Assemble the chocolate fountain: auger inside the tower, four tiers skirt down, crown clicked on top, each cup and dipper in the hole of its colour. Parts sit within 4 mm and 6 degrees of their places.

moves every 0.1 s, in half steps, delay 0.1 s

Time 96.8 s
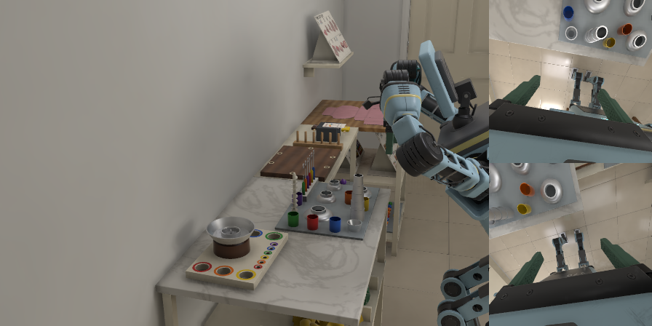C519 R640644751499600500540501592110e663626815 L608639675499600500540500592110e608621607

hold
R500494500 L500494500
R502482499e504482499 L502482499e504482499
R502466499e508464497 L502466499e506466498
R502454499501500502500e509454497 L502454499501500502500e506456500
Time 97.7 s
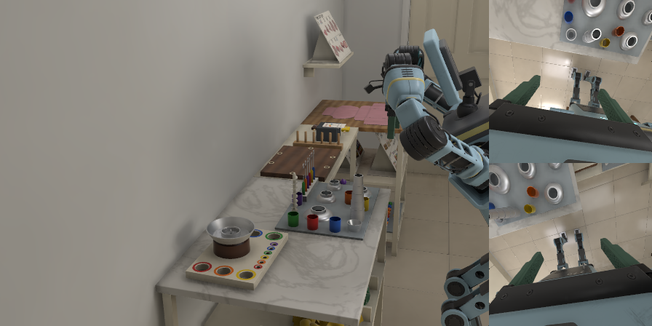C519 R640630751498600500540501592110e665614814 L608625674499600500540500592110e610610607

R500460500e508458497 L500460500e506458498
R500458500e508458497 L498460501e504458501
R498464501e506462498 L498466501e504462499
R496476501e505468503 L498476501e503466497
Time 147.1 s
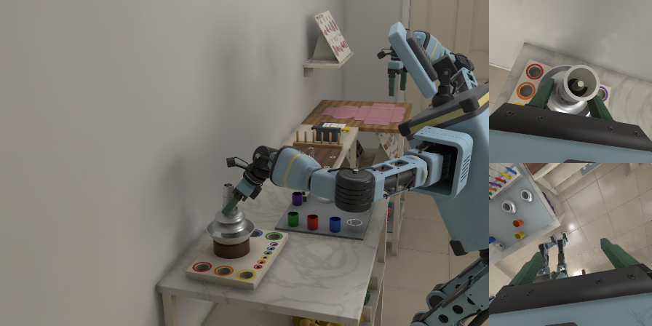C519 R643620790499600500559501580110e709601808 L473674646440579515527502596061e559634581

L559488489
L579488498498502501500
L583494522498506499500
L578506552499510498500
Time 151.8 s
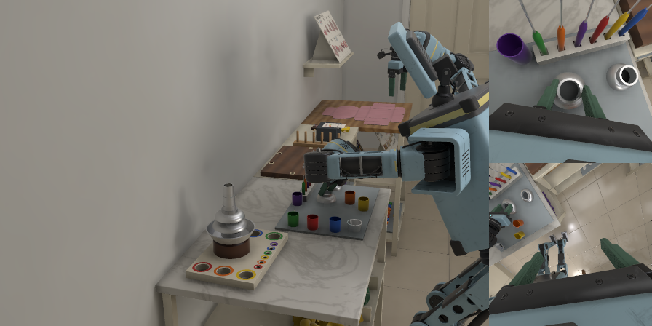C519 R643620790499600500559501580110e709602808 L565705748465585539576502564045e548645660

L453442447500490500500
L438448431500488500500e479466421
L434452425500488500500e484468417
L435452425498488501500e490472415
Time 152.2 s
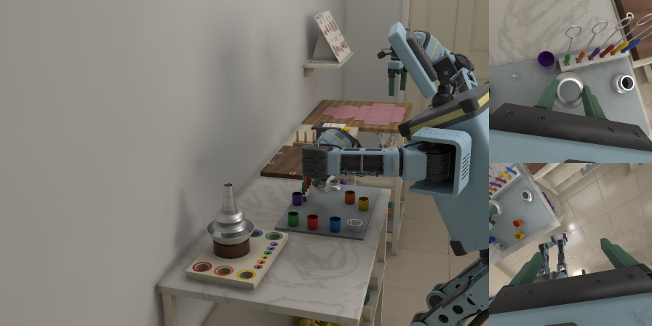C519 R643620790499600500559501580110e709602808 L556692738463585537573502569045e544637648

L435452425498486501500e494474416
L430452425500486500500e500476413
L432456424500488500500e504480415
L430450425500488500500
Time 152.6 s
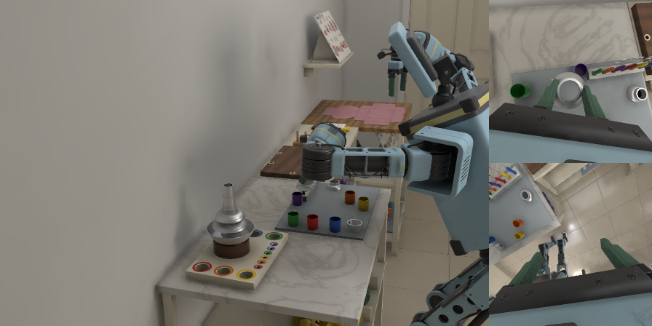C519 R644620790499600500559501580110e709601808 L541682722459585533566502575045e543632629

L434454425498486501500
L432450424498486501500
L432452424500486500500
L432452424500486500500
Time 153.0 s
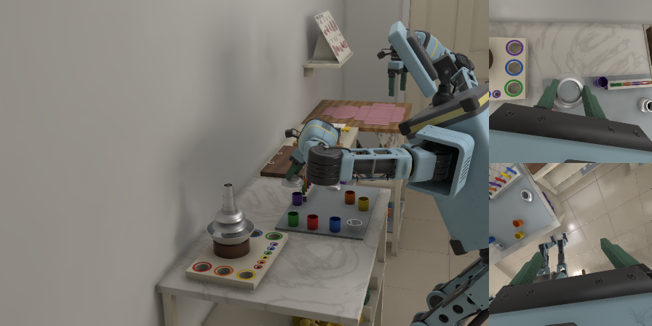C519 R643620790499600500559501580110e709601808 L528672707457585529559502581045e545628612

L433454426500488500500e519488444
Re499500498 L433454426500488500500e521486450
L433452426501486502500e519488459
L432450424499486502500
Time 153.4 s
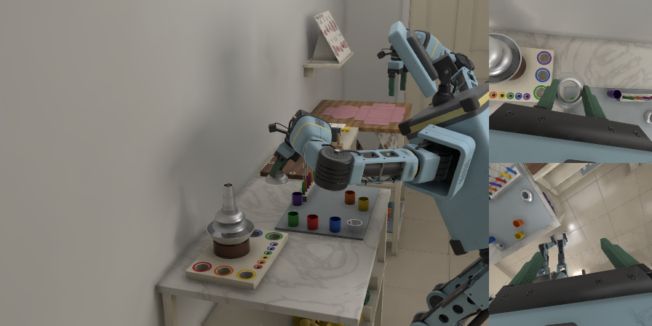C519 R643620790499600500559501580110e709601808 L512661688454585525550502587045e549626599

L433450426498488501500
L432452424500488500500
L432454424500486500500
L430458425501486502500
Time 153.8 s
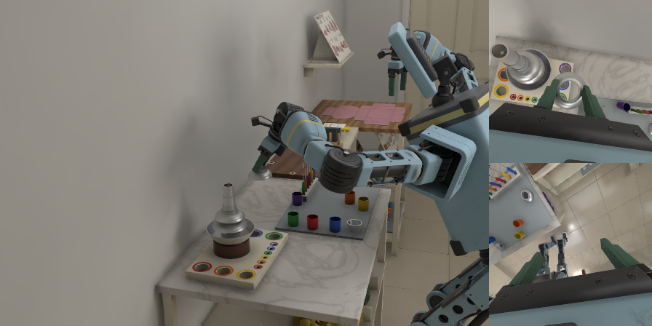C519 R643619790499600500559501580110e709601808 L497650672452585520541502591045e553625592

L430466423501486502500e507490490
L430478423500488500500
L433490428500488500500
L447506447498490501500
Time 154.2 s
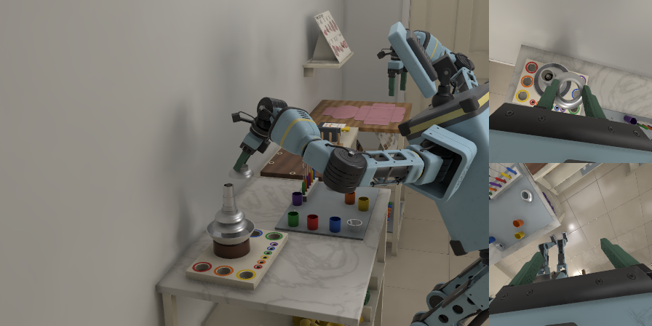C519 R643619790499600500559501580110e709601808 L483643657450585516533502594045e554624590

L467514466499494502500
L485512486
hold
L500500500
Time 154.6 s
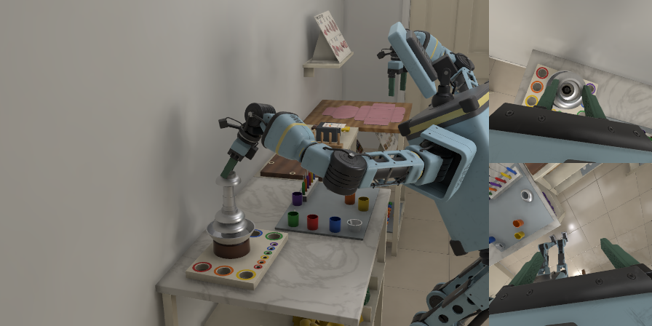C519 R643620790499600500559501580110e709601808 L474645646449585513528502596045e554625589

hold
L500502500
L500514500
L499528498501500498500
L499542498
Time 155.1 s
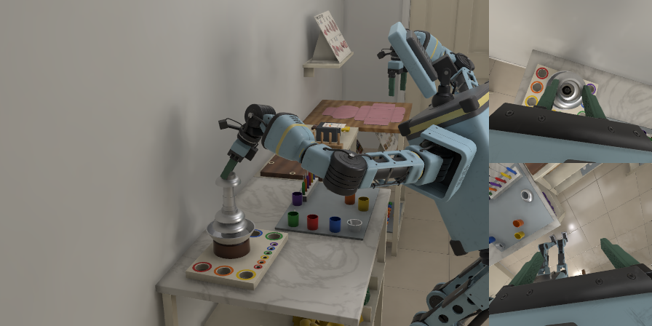C519 R643619790499600500559501580110e709601808 L473646646449585512528502596045e554625589

L499550498
L499544498
L502536499
L502520501
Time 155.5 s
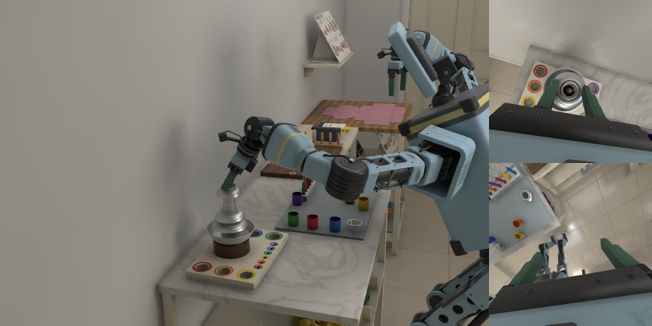C519 R643619790499600500559501580110e709601808 L473656646450586513528502596045e555629587

hold
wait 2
L498500501
L498502501
L498506501
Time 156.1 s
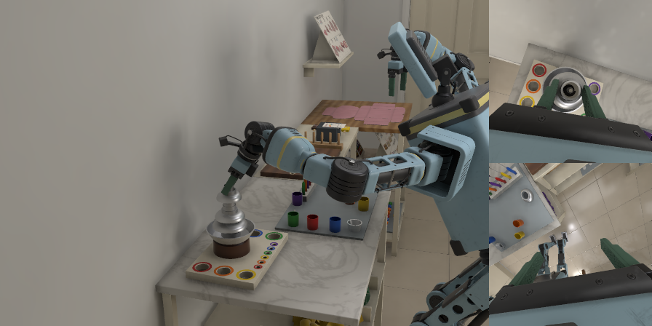C519 R643619790499600500559501580110e709601808 L473658646450586513528502596045e556629587

L499510498
L499512498
L500512500
L500512500
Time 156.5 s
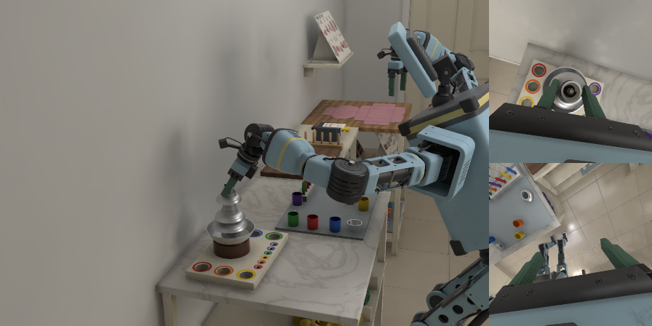C519 R643619790499600500559501580110e709601808 L473660646450586513528502596045e556630587

L500512500
L500510500
L500510500
L500512500
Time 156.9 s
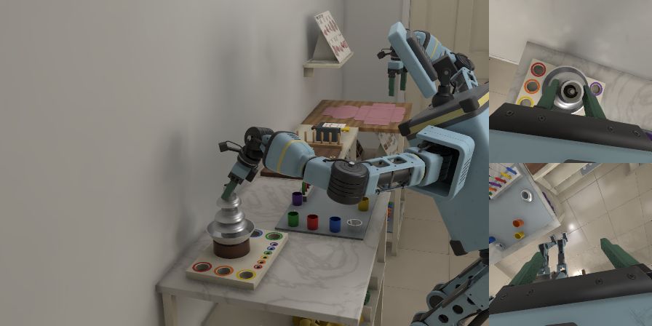C519 R643619790499600500559501580110e709601808 L473663646450586513528502596045e556631586

L500512500
L500512500
L500510500
L500510500e501496498
